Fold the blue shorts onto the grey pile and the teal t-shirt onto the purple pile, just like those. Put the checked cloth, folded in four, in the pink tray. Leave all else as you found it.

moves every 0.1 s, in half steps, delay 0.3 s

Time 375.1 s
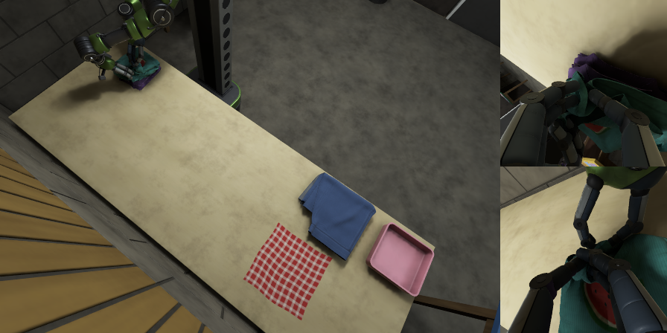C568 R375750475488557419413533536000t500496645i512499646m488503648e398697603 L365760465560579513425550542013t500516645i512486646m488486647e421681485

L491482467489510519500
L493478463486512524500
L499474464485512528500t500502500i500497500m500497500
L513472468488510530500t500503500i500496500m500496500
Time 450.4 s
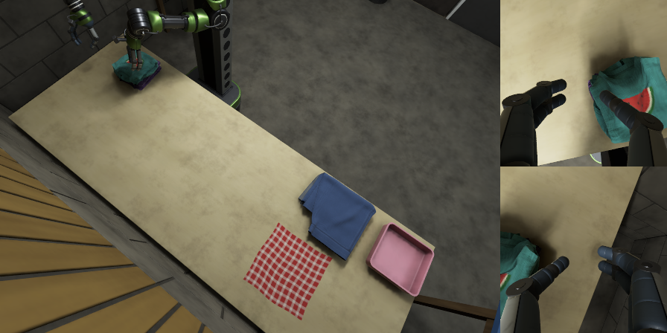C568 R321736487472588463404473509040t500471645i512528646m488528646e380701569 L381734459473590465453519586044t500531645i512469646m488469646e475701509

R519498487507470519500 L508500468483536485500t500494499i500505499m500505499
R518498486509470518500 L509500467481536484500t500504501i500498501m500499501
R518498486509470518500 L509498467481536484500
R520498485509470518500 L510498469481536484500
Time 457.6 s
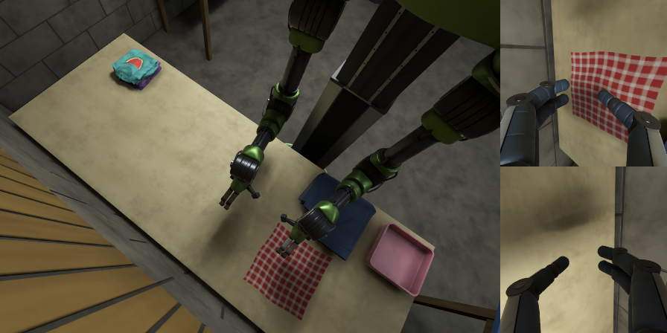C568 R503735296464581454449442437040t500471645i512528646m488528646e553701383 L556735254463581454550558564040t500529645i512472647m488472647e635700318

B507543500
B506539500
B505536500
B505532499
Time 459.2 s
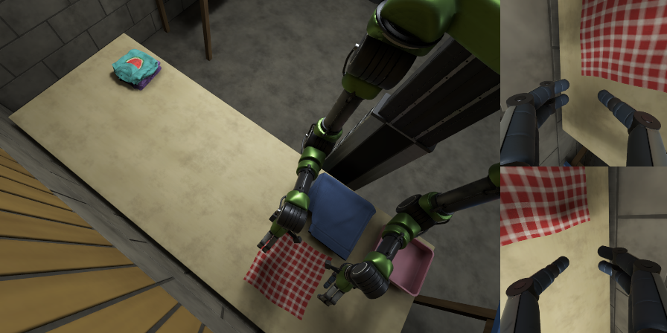C568 R534735263464581454449442437040t500471645i512528646m488528646e582701352 L587735221463581454550558564040t500529645i512472647m488472647e664700287

R502474501e500474500 L502474501e500474500
Re500482500 Le500482500
R501492503 L501492503
hold
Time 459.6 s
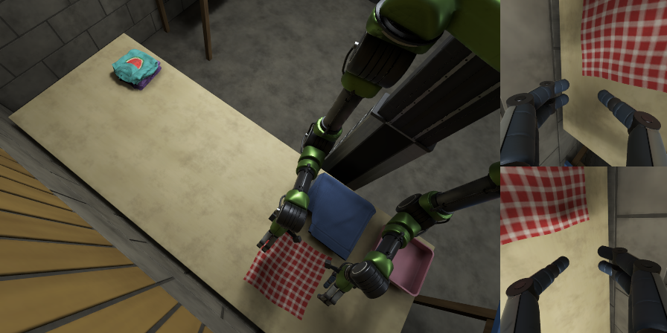C568 R534733263464581454449442437040t500471645i512528646m488528646e582698352 L586733221464581454550558564040t500529645i512472647m488472647e664698287

hold
R502498501
hold
R502500501 L502500501
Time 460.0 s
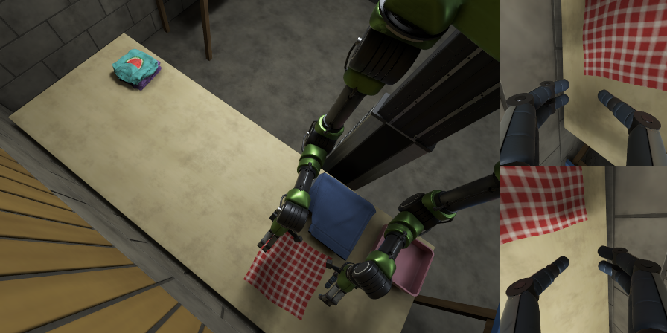C568 R534731263464581454449442437040t500471645i512528646m488528646e582697352 L586731221464581454550558564040t500529645i512472647m488472647e664697287

R506510496503498499500 L504510502503498499500
R509524491506496496500 L505524503506498496500
R516542481510494494500 L505544503511496492500
R519558474513494491500 L508558502513494491500
R523566469514492489500 L508566502514492489500
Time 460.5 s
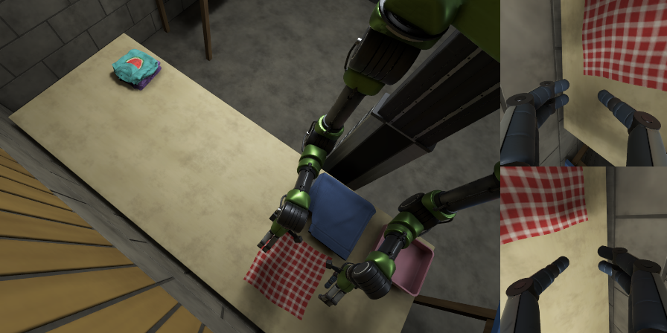C568 R535733262465582455449443436040t500471645i512528646m488528646e582697352 L587733221465582455550557565040t500529645i512472647m488472647e664697287

R523568471517492488500 L510568502517492488500
R523566471517492488500 L510568502517492488500
R521566474519492487500 L508568502518492486500
R513566482523494484500 L504568502523496484500
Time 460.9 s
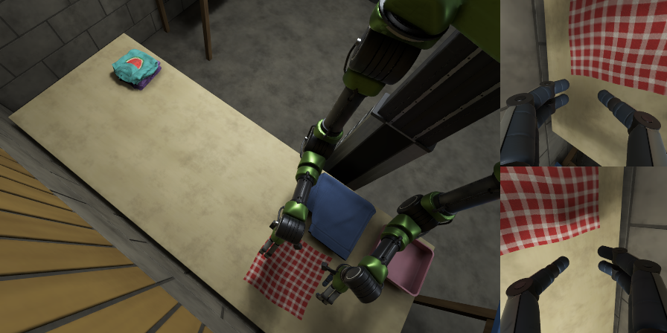C568 R538745257472588461449452429040t500471645i512528646m488528646e579695345 L588744221472588461551548571040t500529645i512472647m488472647e661696285

R504566491527498480500 L500566500529498481500
R500566496531500477500 L499566497533500478500
R498564499533500478500 L499564497533500478500
R498554499529500481500 L500554500528500482500
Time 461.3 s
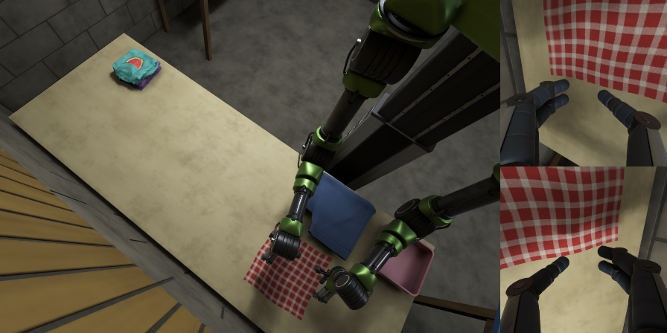C568 R541757253481594473448467421040t500471645i512528646m488528646e575692334 L589757221482595473553533579040t500529645i512472647m488472647e655694279

R500540500522500486500 L500540500522500486500
R501522503513500491500 L502522501
R503508504
hold
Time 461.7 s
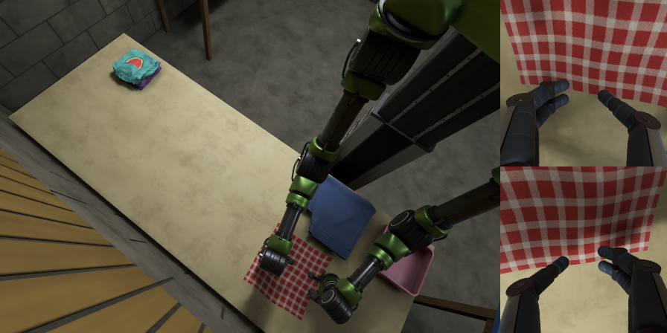C568 R541767253493599490445488417040t500471645i512528646m488528646e568685320 L589768221493599490555512583040t500529645i512472647m488472647e645689269

L501498503500500500500
hold
hold
hold
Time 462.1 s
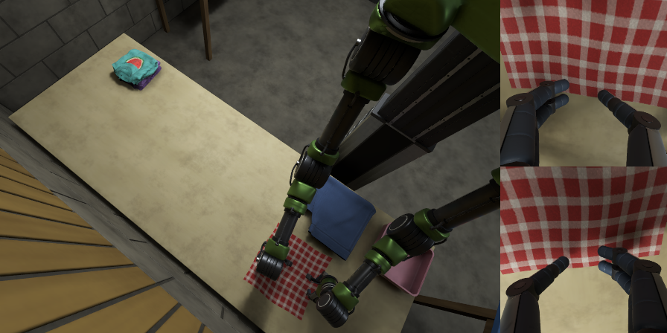C568 R541769253495600493445492417040t500471645i512528646m488528646e567683318 L589769221495600492555509583040t500529645i512472647m488472647e644688267

hold
R501502503 L501500503503498499500
R500506504503500499500 L503504504
R498510504504502497500 L501510503505498498500
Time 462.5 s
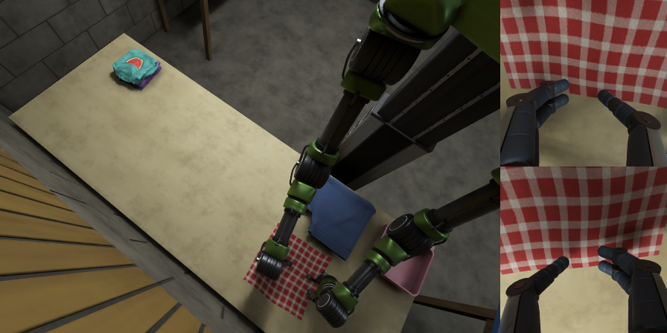C568 R541769253495600493445492417040t500471645i512528646m488528646e567683318 L589769221495600493555509583040t500529645i512472647m488472647e644688267

R498514504507502494500 L501516503506498496500
R499518502507504494500 L499518502507496494500
R499518502507504494500 L501518503507496494500
R498514504506502496500 L501514503506496496500
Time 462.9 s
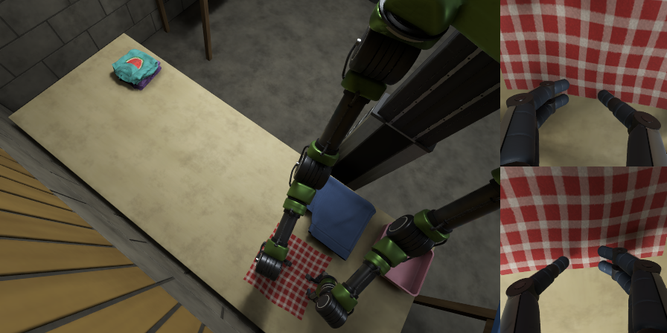C568 R541771254497600495444494417040t500471645i512528646m488528646e566681315 L589771221497600495554506584040t500529645i512472647m488472647e642687265

R498508504505502498500 L503510504506498496500
R500504504 L501504503
hold
hold
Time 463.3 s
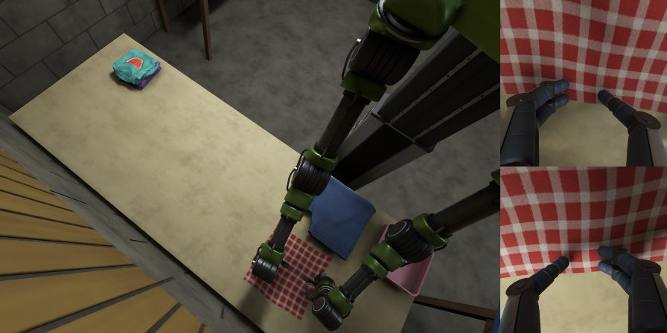C568 R540774254499600499443499418040t500471645i512528646m488528646e563677310 L589773222499600499553501585040t500529645i512472647m488472647e639684262

hold
Rt500503500i500496500m500497500 Lt500496500i500504500m500504500
Rt500504500m500496500 Lt500495500i500505500m500505500
Ri500496500m500496500 Li500505500
Rt500504500i500496500m500496500 Lt500495500i500505500m500505500
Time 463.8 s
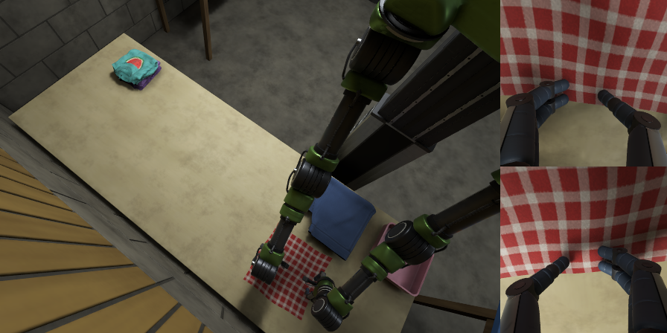C568 R540774254499600500442500418040t500471645i512528646m488528646e562675308 L589774222500600500553500585040t500529645i512472647m488472646e638683261

Rt500504500i500496500m500496500 Lt500495500i500505500m500505500
Ri500496500m500496500 Lt500495500i500505500
Rt500504500i500496500m500496500 Lt500495500i500505500m500504500
Ri500496500m500496500 Lt500495500i500505500m500504500
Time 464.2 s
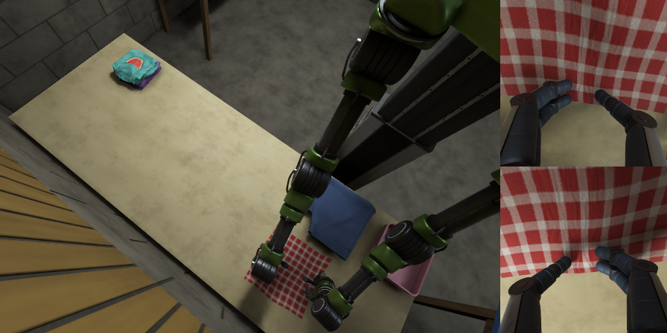C568 R540774254499600500442500418031t500475645i512523646m488523646e562675308 L589774222500600500553500585028t500523645i512477647m488477646e638683261

Rt500504501i500496501m500496501 Lt500495500i500505500m500504500
Ri500496501m500496501 Lt500495500i500505500m500504500
Rt500504500i500495500m500496500 Lt500495500i500506500m500504500
Rt500505500i500494500m500495500 Lt500495500i500505500m500504500
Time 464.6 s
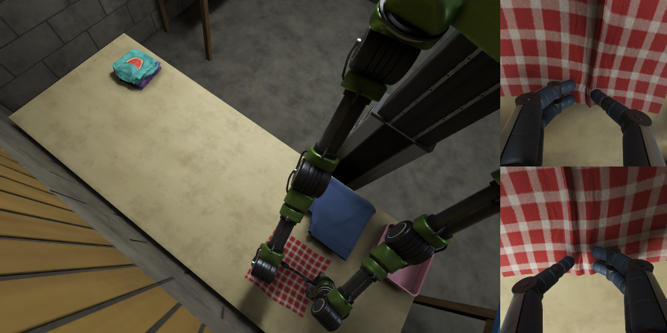C568 R540774254499600500442500418023t500479645i512519646m488519646e562675308 L589774222500600500553500585018t500517645i512482647m488482646e638683261

Rt500505500i500494500m500495500 Lt500495500i500505500m500504500
Rt500505500i500495500m500495500 Lt500495500i500505500m500505500
Rt500505500i500494500m500495500 Lt500495500i500506500m500505500
Rt500505500i500494500m500495500 Lt500495500i500506500m500505500
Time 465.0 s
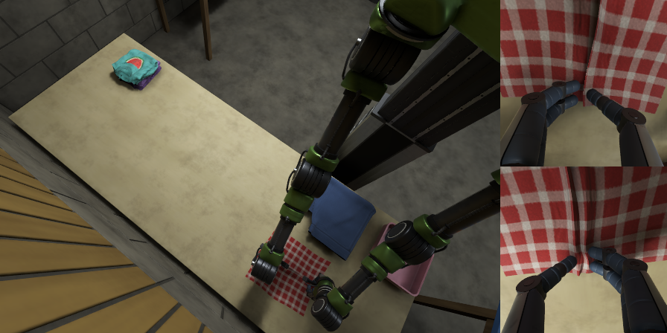C568 R540774254499600500442500418013t500483645i512513647m488514646e562675308 L589774222500600500553500585007t500511645i512488647m488486646e638683261

Rt500505500i500495500m500495500 Lt500496500i500506500m500505500
Rt500505500i500495500m500495500 Lt500499499i500507499m500506499
Rt500506500i500494500m500495500 Li500508499m500507499
Rt500501499i500493499m500494499 Li500504499m500507499
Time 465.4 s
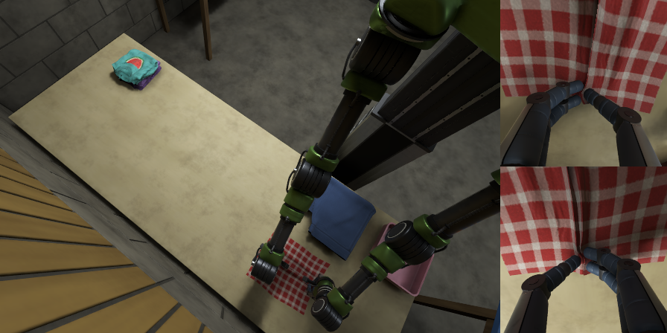C568 R540774254499600500442499418002t500489646i512507647m488509647e562675308 L589773222500600500553500585000t500508646i512492648m488490647e638683261

Rt500500499i500499499m500493499 Lm500507499
Rt500508497i500494497m500494497 Lt500494497i500506497m500504498
Rt500517493i500487494m500489495 Lt500484493i500513494m500511495
Rt500525487i500481490m500483490 Lt500476487i500520490m500517491
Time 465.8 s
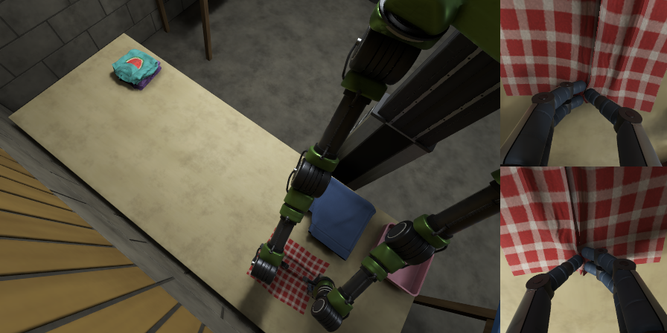C568 R540773253499600500442499418000t500490646i512505648m488506647e562675308 L589773222500600500553500585000t500511646i512495648m488494648e638683261

Rt500525485i500479489m500481489 Lt500475485i500521488m500519489
Rt500524486m500481490 Lt500477487i500521489
Lm500516491
hold
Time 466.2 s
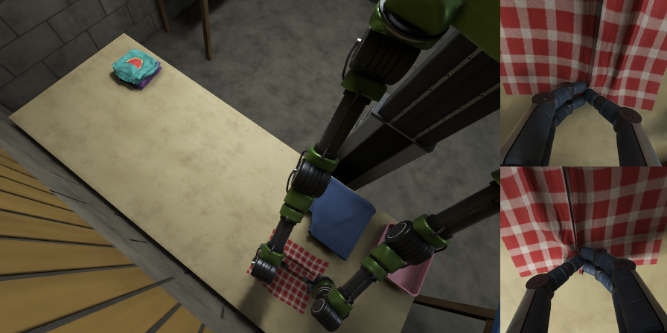C568 R540774253499600500442499418000t500492645i512504647m488505647e562675308 L589773222500600500553500585000t500507645i512496647m488497646e638683261

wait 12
R502492505497498501500 L502494501495502502500
R502482505494496504500 L502482501491504505500
R502466505487496509500 L502466501485506508500
R502452505481496513500 L504454502481506513500
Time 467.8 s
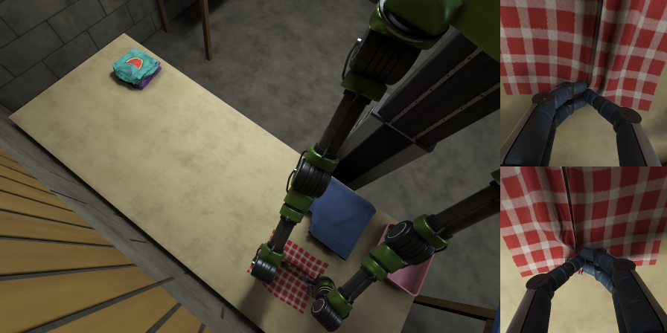C568 R540774253499600500442499418000t500493645i512504647m488504646e562675308 L589773222500600500553500585000t500507645i512496647m488498645e638683261

R502446505476498518500 L504446502475504515500
R501444503474498517500 L502444501474502517500
R498446499474500519500 L499446497474500517500
R495448496474500517500 L498450495474500517500
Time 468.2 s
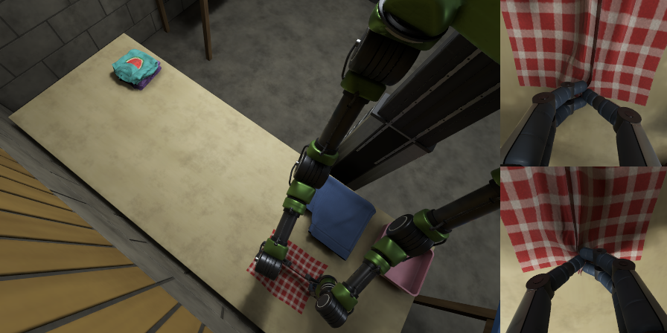C568 R540767254493599489445487418000t500493645i512503647m488504646e569686321 L589767221493599489555513583000t500507644i512496647m488498645e646690270

R495458496477500516500i500481490 L496458494478500514500
R497466496483500512500 L497466496481500511500
R500480500
L502490501
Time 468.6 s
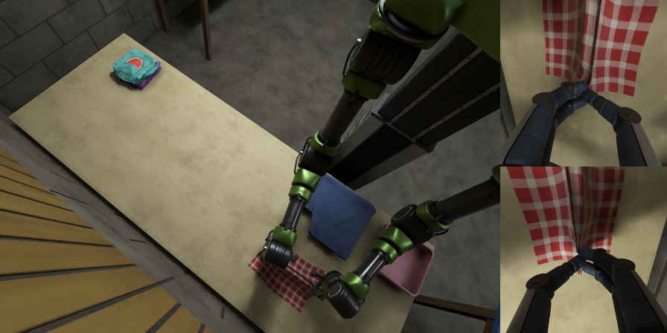C568 R539757252483595474447469421000t500493645i512503647m488504646e574691332 L588757220483595475553531579000t500506644i512496647m488498645e653693277

R499498502497500501500
hold
hold
hold
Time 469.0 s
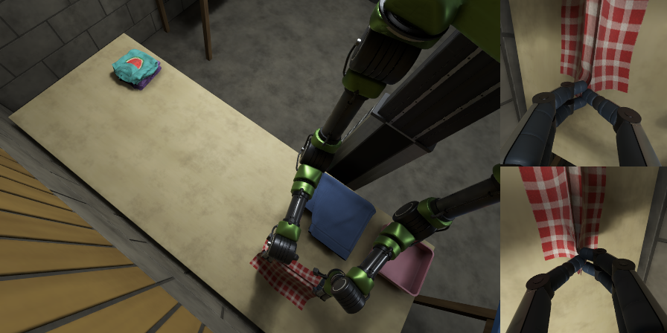C568 R539755252480593470448464422000t500493645i512503647m488504646e575692334 L588755220480593470552536578000t500506644i512496647m488498645e655694279

R498490499499500502500 L499492497496500503500
R495482496496500505500 L495484491494500504500
R493472488490502506500 L492474485489502508500
R490466484487502509500 L487466481487502509500
R487462481484502510500 L486460478484502510500
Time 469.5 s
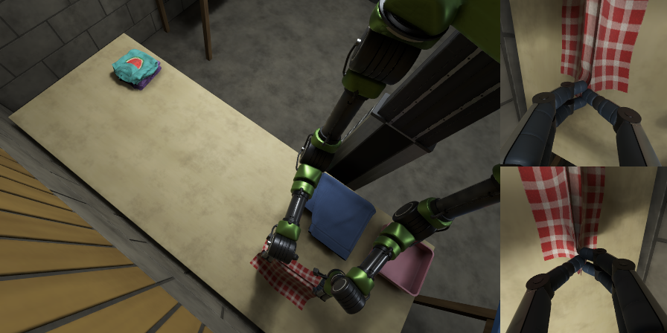C568 R539754252480593470448463423000t500493645i512503647m488504646e575692335 L587754219480593469552537577000t500506644i512496647m488498645e656694279

R487460481484502510500 L485460475485502508500
R483464479487502509500 L482464472487504509500
R482466476489504508500 L480466468488504507500
R481468471489504508500 L479470466490504506500
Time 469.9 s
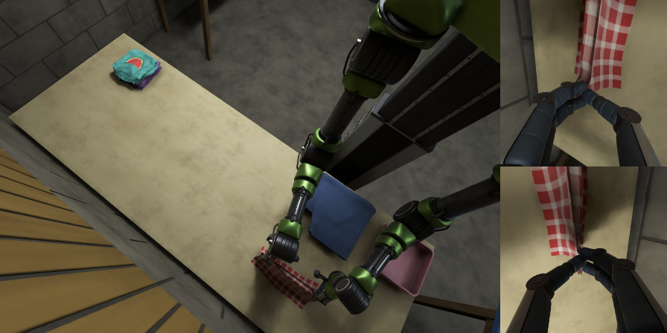C568 R537749249475590464449456426000t500493645i512503647m488504646e576693336 L585749216475590464550544574000t500506644i512496647m488498645e656694280

R482472472490504506500 L479470466490502506500
R484476477493502506500 L482474472493502506500
R488480483494502504500 L488480479494502504500
L494488489
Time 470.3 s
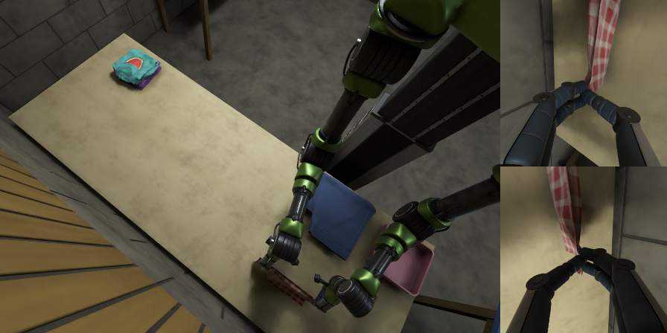C568 R533743244469585457450447431000t500493645i512503647m488504646e575692335 L581743210469585458550552569000t500505644i512497647m488498645e654694278

hold
hold
hold
hold
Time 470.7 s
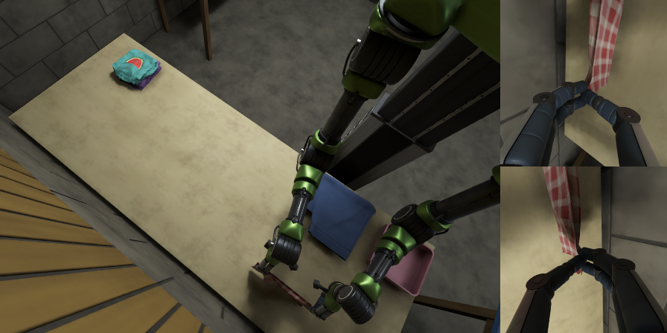C568 R531740240467583455451444433000t500493645i512503647m488504646e575692333 L578740206467583455549556567000t500505644i512497647m488498645e653693276

hold
hold
hold
hold
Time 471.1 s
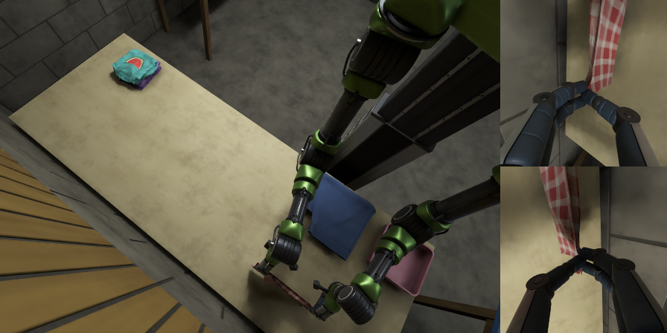C568 R531739240467583455451444433000t500493645i512503647m488504646e575692333 L578740206467583455549556567000t500505644i512497647m488498645e653693276

hold
hold
hold
hold
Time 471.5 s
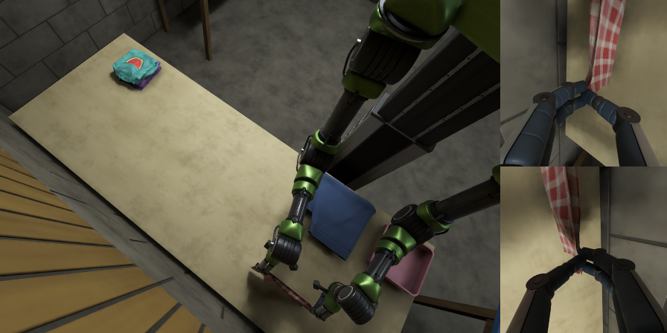C568 R531739240467583455451444433000t500493645i512503647m488504646e575692333 L578740206467583455549556567000t500505644i512497647m488498645e653693276

hold
hold
hold
hold
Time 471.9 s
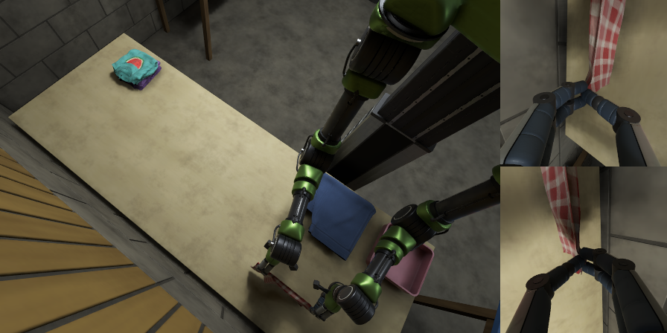C568 R531740240467583455451444433000t500493645i512503647m488504646e575692333 L578740206467583455549556567000t500505644i512497647m488498645e653693276

hold
hold
hold
L501500503
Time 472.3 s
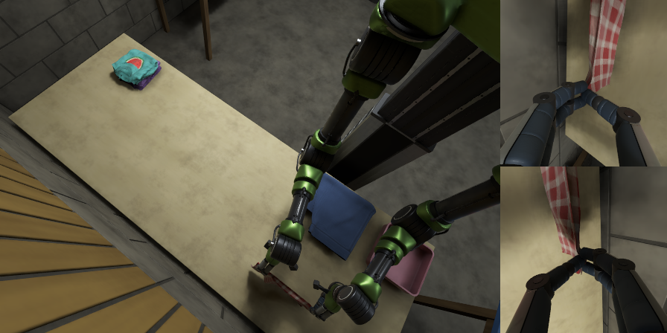C568 R531740240467583455451444433000t500493645i512503647m488504646e575692333 L578740206467583455549556567000t500505644i512497647m488498645e653693276

R500506504 L503506504
R504516506 L504516506
R506528511 L508526511
R510536516499500502500 L510534516497500501500
R514538522 L514536522
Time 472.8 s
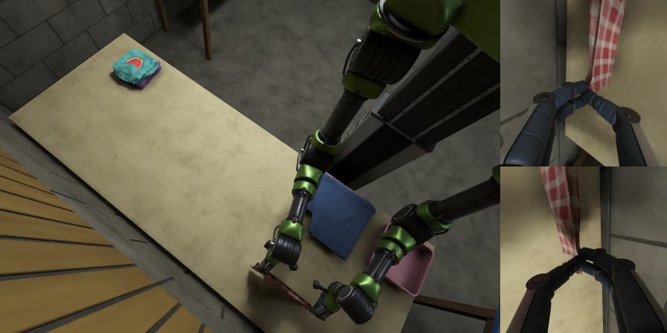C568 R531741241467583455451444433000t500493645i512503647m488504646e575692334 L579741206467583455549556567000t500505644i512497647m488498645e653693276

R518536528496500503500 L519538526496500503500
R520534532496500503500 L521534530496500503500
R522532533496500505500 L523534531496500505500
R522532533496500505500 L522532533494500504500
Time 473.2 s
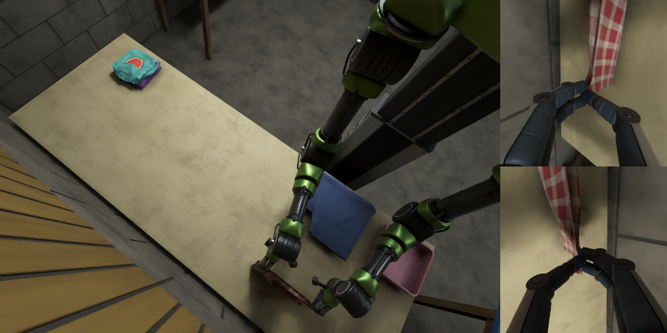C568 R533747244466582454451443434000t500493645i512503646m488504646e577693337 L580747209467582454549557566000t500505644i512497647m488498645e656694280

R520532532494500504500 L522532533494500504500
R520532534494500504500 L522532533494500504500
R520532534494500504500 L522530533496500505500
R520530534496500505500 L522530533496500505500
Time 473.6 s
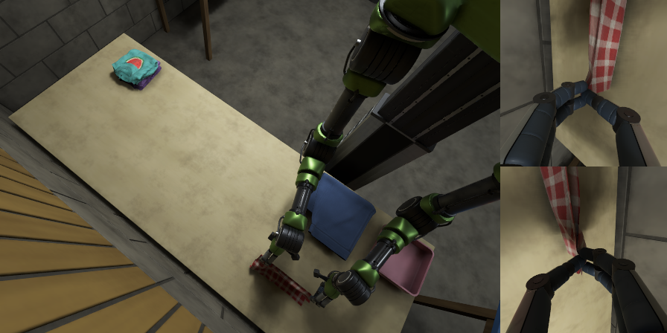C568 R537753249464580452452440436000t500493645i512503646m488504646e580695345 L584753214465580452547560565000t500505644i512497647m488498645e662696285

R520530532496500505500 L522530533496500505500
R522530533496500505500 L523532531494500504500
R522532533494500504500 L523532531
R522532533 L522532533495500502500
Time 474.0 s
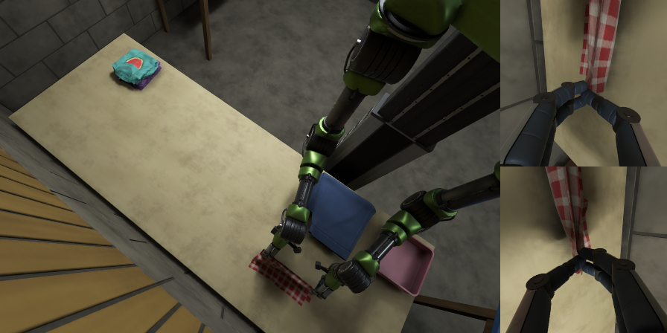C568 R540759254463578450454437437000t500493645i512503646m488504646e583697352 L588758220463578449546563563000t500505644i512497647m488498645e668697290

R521532534494500504500 L522530533494500504500
R521530534 L522532533
R521530534496500505500 L522532533496500505500
R522530533496500505500 L522530533496502505500
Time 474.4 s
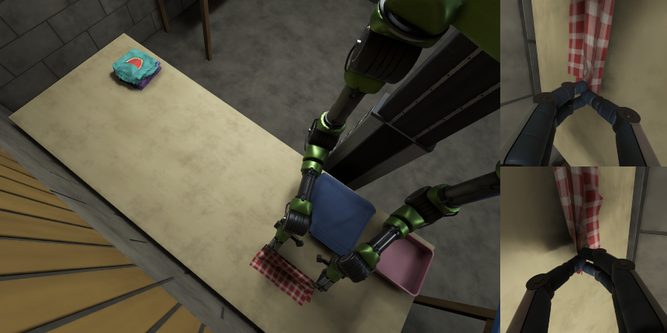C568 R544764260461575447455434439000t500493645i512503646m488504646e586698359 L591764225462575447545566561000t500505644i512497647m488498645e674698295

R522530533496498505500 L524528533496502505500
R519524529 L520522527496500503500
R513518524497500501500 L516518523497500501500
R507508514 L509510513497500501500
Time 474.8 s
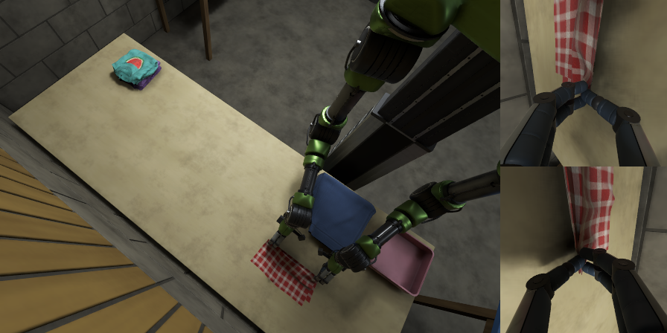C568 R548770265459573445457432441000t500493645i512503646m488504646e588698366 L595770231459573445543568559000t500505644i512497647m488498645e679697299

R503504508
hold
hold
hold
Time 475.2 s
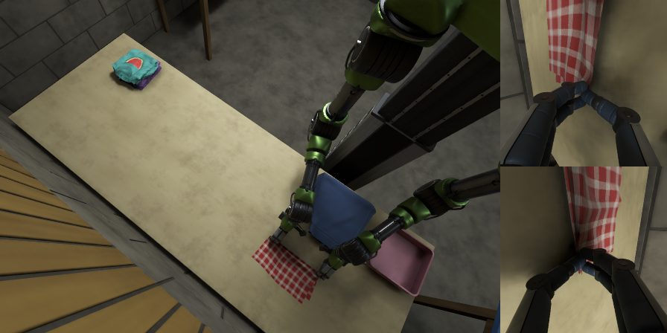C568 R549772268459572444457431442000t500493645i512503646m488504646e589697369 L597772233459572444543570558000t500505644i512497647m488498645e682697300

R502496501t500520489i500484492m500485492 L502496501t500483490i500517491m500513493
Rt500507495i500497496m500497496 Lt500496496i500504495m500501497
R501494503t500492500i500511500m500511500 L501494503t500510500i500488499m500487500
R501494503t500486501i500513500m500516501 L501494503t500516502m500486501
R501492503t500484502i500517501m500516501 L501492503t500518503i500483501m500482502
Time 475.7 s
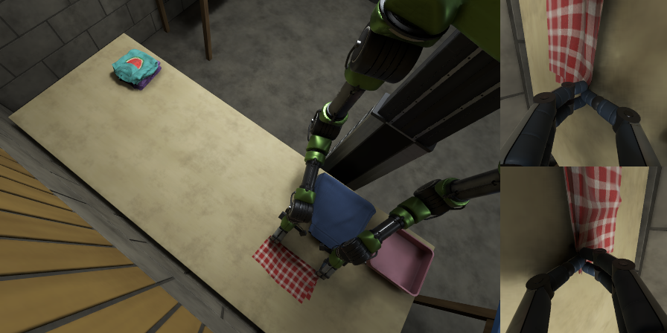C568 R550772268459572444457431442000t500493645i512504646m488504646e589697369 L597772233459572444543570558000t500505644i512496647m488497645e682697300

R504492502t500491501i500510501m500509501 L501492503t500510502i500490501m500490502
R504492502t500497500m500503500 L502492501t500503501m500495501
Ri500501500 L502492501t500499500
R501494503t500501500 L502494501
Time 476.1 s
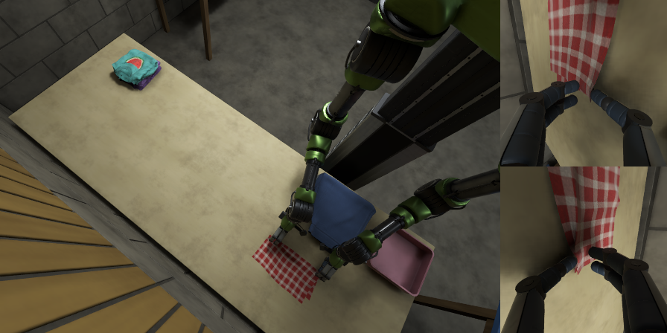C568 R550771268459572444457431442024t500478646i512519647m488520646e589697369 L597771234459572444543570558024t500522645i512482646m488481646e682697301

R501494503 L501494503
hold
hold
hold
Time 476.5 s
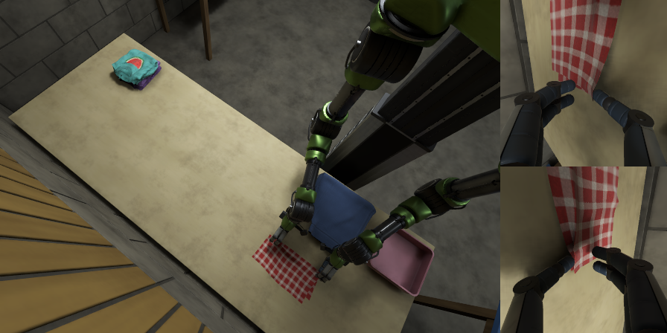C568 R550770268459572444457431442024t500479646i512520647m488520647e589697370 L597770234459572444543570558024t500521646i512480647m488480647e683697301

R500498500
hold
hold
hold
R506492510 L506492510
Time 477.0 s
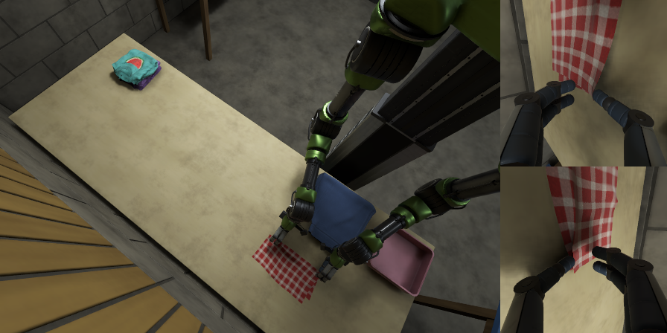C568 R550770268459572444457431442024t500479646i512520647m488520647e589697370 L597770234459572444543570558024t500521646i512480647m488480647e683697301

R512484517501500498500 L512484517503500499500
R513470519506500496500 L513470519506500496500
R509456513510500494500 L509456513510500494500
R503444504512500493500 L503444504511500490500
R495440496513500491500 L496438494514500489500
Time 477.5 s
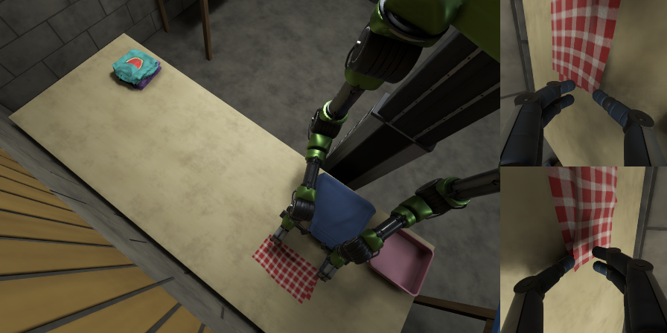C568 R551768270459573445457431442024t500479646i512520647m488520647e590697372 L598768235459572445543569559024t500521646i512480647m488480647e685697302

R493438488513500491500 L490438489513500491500
R491440481511500492500 L485442484511500492500
R488444474507500494500 L481444480507500494500
R488446470 L478446476
